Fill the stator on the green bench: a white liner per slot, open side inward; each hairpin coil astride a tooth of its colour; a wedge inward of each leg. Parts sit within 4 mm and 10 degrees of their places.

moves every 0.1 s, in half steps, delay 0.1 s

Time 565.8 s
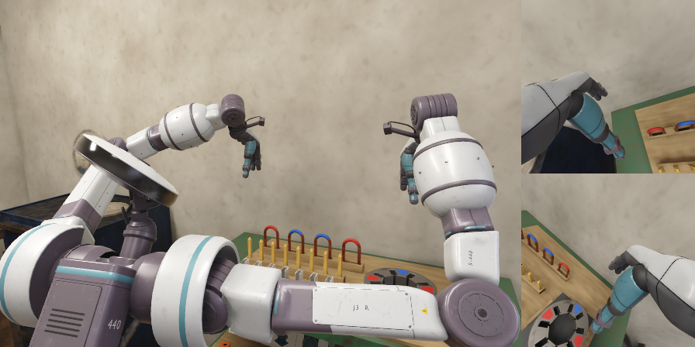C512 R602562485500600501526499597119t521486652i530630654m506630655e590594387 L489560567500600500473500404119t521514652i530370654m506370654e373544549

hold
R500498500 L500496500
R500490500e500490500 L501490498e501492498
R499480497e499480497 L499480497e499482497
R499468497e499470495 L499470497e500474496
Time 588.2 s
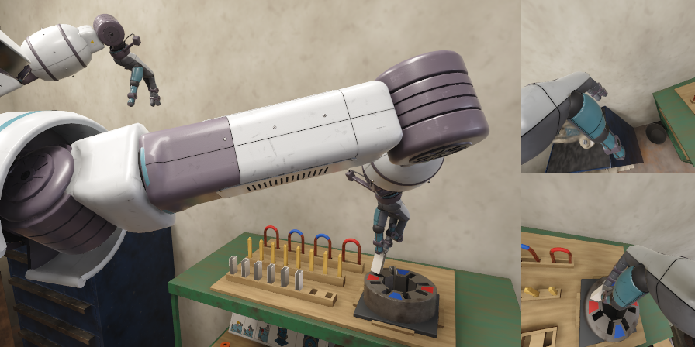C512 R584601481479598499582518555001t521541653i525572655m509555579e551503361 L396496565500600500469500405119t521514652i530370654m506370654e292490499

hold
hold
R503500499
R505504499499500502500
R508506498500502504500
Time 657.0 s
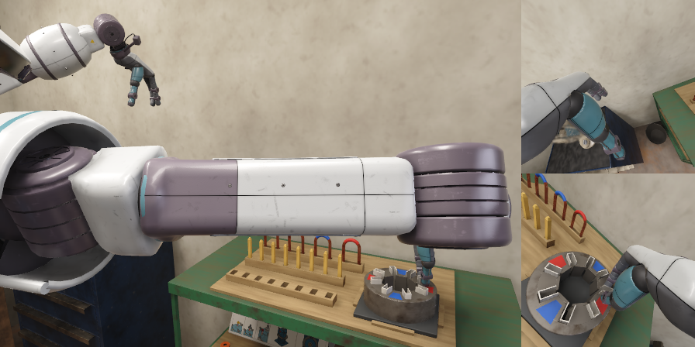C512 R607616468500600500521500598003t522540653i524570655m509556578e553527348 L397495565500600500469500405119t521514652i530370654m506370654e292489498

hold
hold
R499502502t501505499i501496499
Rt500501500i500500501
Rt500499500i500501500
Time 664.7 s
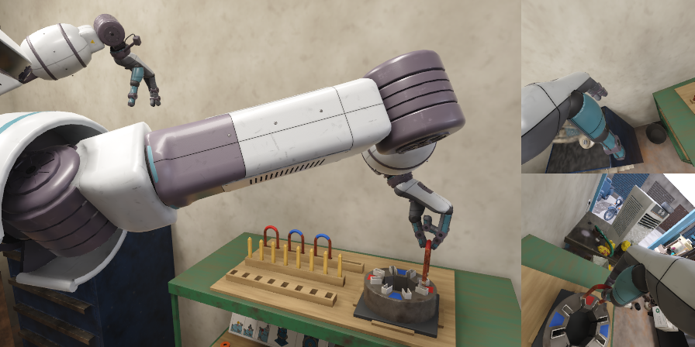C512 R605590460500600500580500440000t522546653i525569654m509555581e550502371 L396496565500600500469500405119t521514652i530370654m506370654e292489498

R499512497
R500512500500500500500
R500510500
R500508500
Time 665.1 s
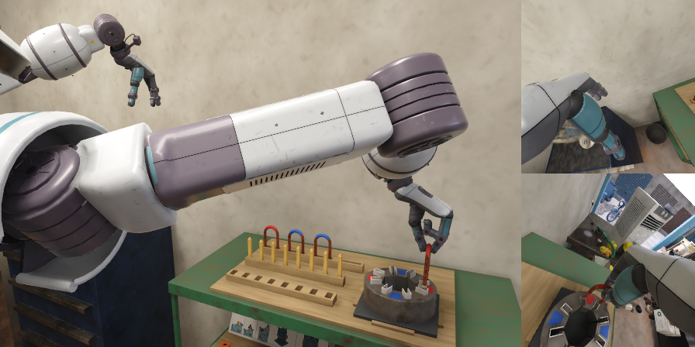C512 R605592460500600500581500442000t522546653i525569654m509555581e551503372 L396496565500600500469500405119t521514652i530370654m506370654e292489498

hold
hold
hold
hold
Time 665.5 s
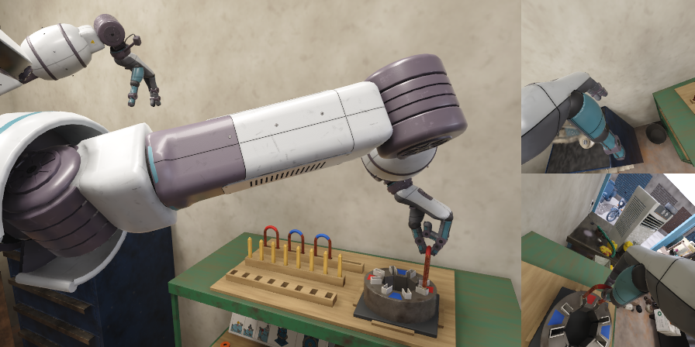C512 R605593460500600500581500441000t522546653i525569654m509555581e551503372 L397496565500600500469500405119t521514652i530370654m506370654e292489498

R498512503498500499500
R497528505497500498500
R497548505497500498500
R500560504497500498500
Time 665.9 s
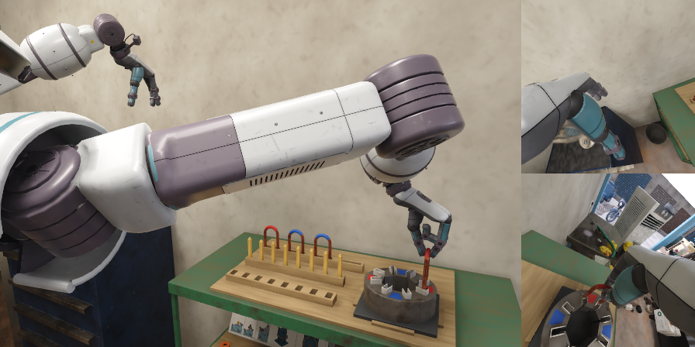C512 R605597460501600498581498441000t522546653i525569654m509555581e550504375 L396496565500600500469500405119t521514652i530370654m506370654e292489498

R501558503
R499544502
R497528501
R498514499
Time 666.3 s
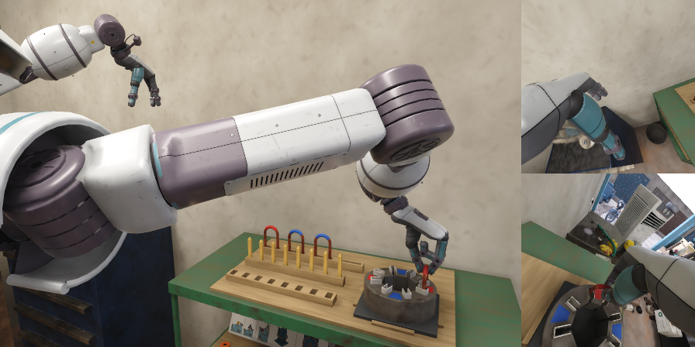C512 R605609461502600497581497441000t522546653i525569654m509555581e550506380 L397496566500600500469500405119t521514652i530370654m506370654e292489498

hold
R500500500
hold
hold
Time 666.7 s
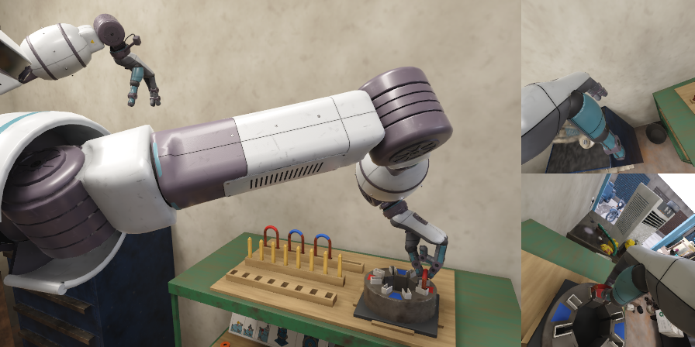C512 R605610461502600497581497441000t522546653i525569654m509555581e550506380 L396496565500600500469500405119t521514652i530370654m506370654e292489498

R500502500t500504498i500497499
Rt500501500i500499500
Rt500499500i500501500
hold
Rt500499500i500501500
Rt500499500i500501500
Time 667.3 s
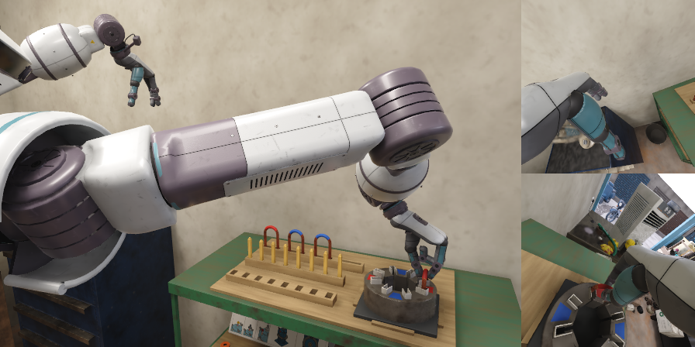C512 R605610461502600497581497441000t522545653i524571655m509555581e550506380 L396496565500600500469500405119t521514652i530370654m506370654e292489498

Rt500497500i499503500
Rt500493500i499507500m500500502
Rt500490500i499510500m500501505
Rm500499508
Rm500500505
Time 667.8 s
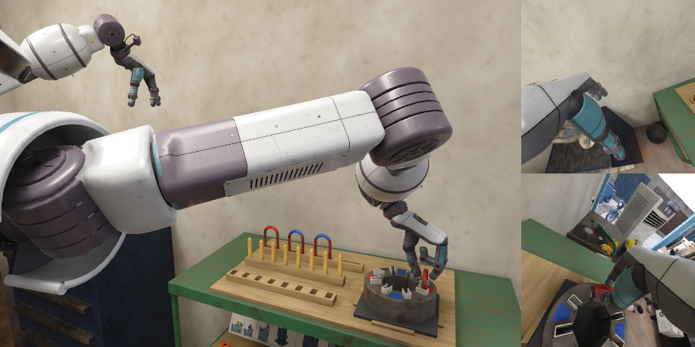C512 R605610461502600497581497441011t522536653i523580654m509556585e550506380 L396496565500600500469500405119t521514652i530370654m506370654e292489498

R500494500
R499476502m500500503
R495456509500494500500
R473454537500478500500
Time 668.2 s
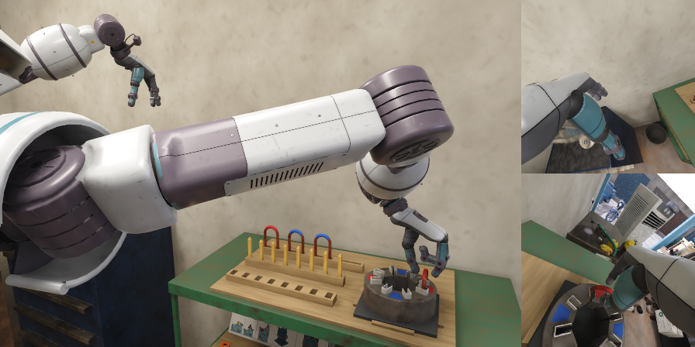C512 R604605462502600497582497443013t522534653i523581655m509555590e550505378 L397496565500600500469500405119t521514652i530370654m506370654e292489498

R450464568499460502500m499500502e495484504
R433480593501446503500m499500502
R428496601501440503500
R427502603501438503500t499500500
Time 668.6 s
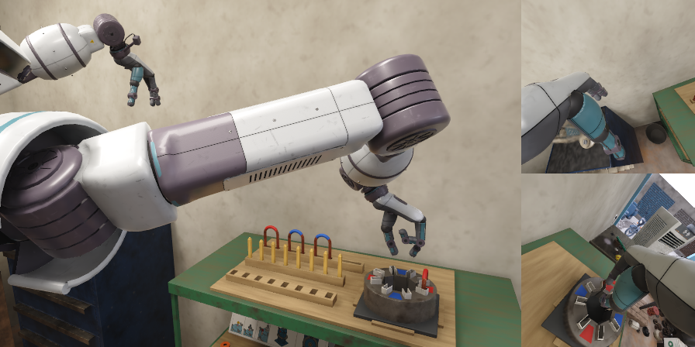C512 R589600483502600498598498482013t522534653i523581655m508555592e549501382 L396496565500600500469500405119t521514652i530370654m506370654e292489498

R427502603502438504500m500500501
R427500603502438504500
R427498603502438504500
R426500605504438505500
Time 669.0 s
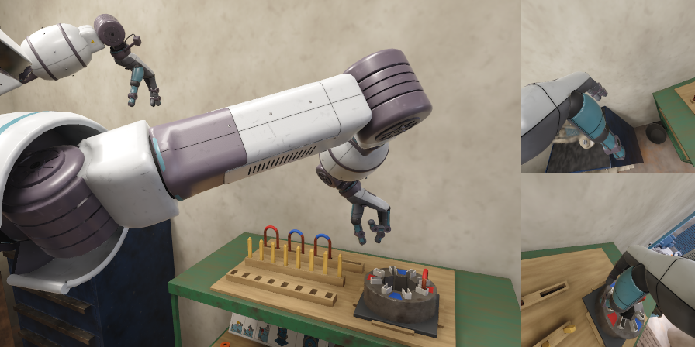C512 R575600502501600498597500522013t521534653i523581655m508555593e546498391 L397496565500600500469500405119t521514652i530370654m506370654e292489498

R427502603505438503500
R427500603505436503500
R428502601503438502500
R438504589503446502500
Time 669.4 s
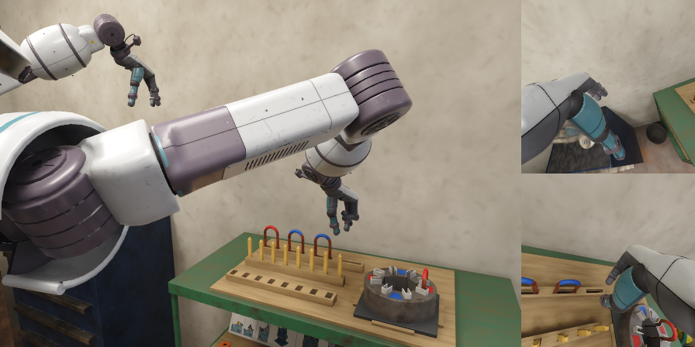C512 R559600524500600500577500564013t521534653i523582655m508555593e542498402 L396496565500600500469500405119t521514652i530370654m506370654e292489498

R448508572505456503500e490516536
R470516543503474502500e497520521
R491522515503490502500e500516512
R500520500e503514502
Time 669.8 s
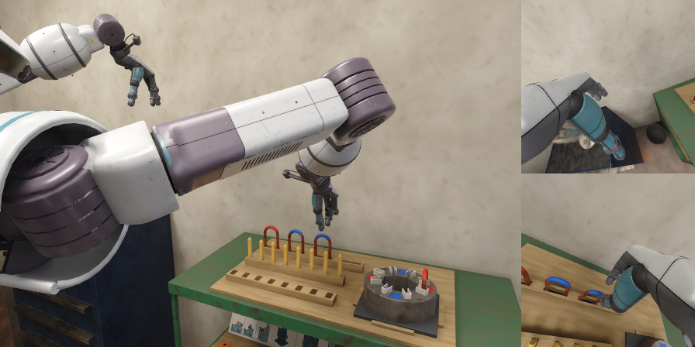C512 R552603535499600500562500579013t521534653i523581655m508555593e541501409 L396496566500600500469500405119t521514652i530370654m506370654e292489498

Re502502497
hold
hold
hold
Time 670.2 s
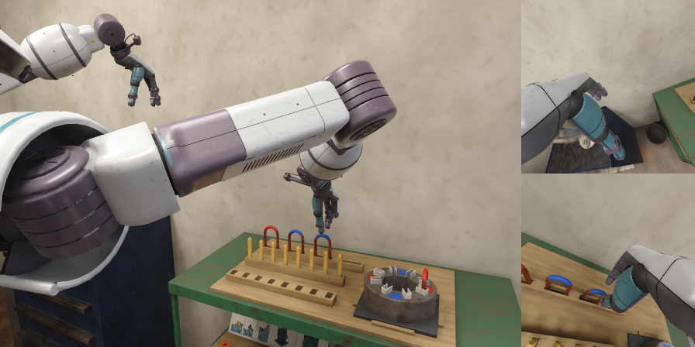C512 R552604534499600502562499579013t521534653i523582655m508555593e541501408 L396496565500600500469500405119t521514652i530370654m506370654e292489498

hold
R498522503t500502500
R494540506t500505500i500496500
R495542504
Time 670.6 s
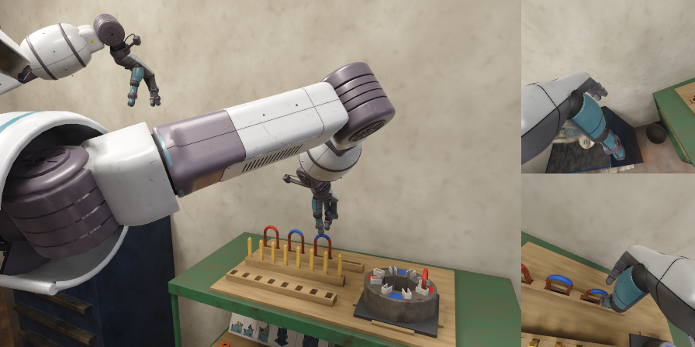C512 R551608535499600502562500579011t521536653i523581655m508555593e540503410 L396496565500600500469500405119t521514652i530370654m506370654e292489498

R496528502t500504500i500496500
R498514499t500504500i500496500
Rt500504500i500496500
Rt500504500i500496500
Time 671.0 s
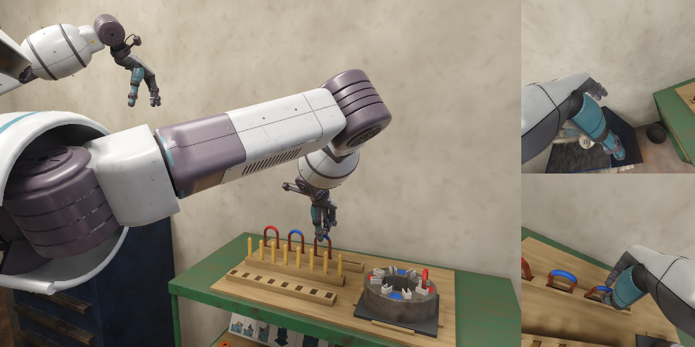C512 R551612535499600502562499579003t521541653i524576655m508555593e540504411 L396496565500600500469500405119t521514652i530370654m506370654e292489498

Rt500504500i501496500
Rt500504500i501496500
Rt500504500i501496500
Rt500501500i500499500
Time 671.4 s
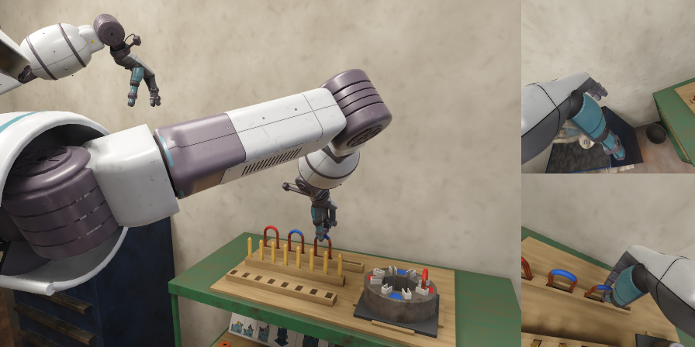C512 R551612535499600502562499579000t521545653i525572655m508555593e540504411 L396496565500600500469500405119t521514652i530370654m506370654e292489498

R500494500t500503499i500497499m500500498
R500478500t501505498i501495498m500499496
R500456500t501507498i501494498
R501432498m500500496
